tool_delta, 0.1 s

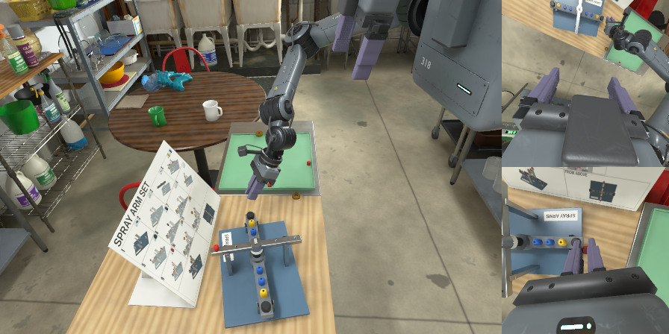R -57 705 741, -47 87 -16, -29 1 96, 14. L 163 233 586, -17 98 11, -13 -13 98, 94. Base. Camera 1687, -5 63 78, 100 8 0

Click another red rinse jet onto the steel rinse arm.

R528455505502500496486 L500500500500500500500 B500500500
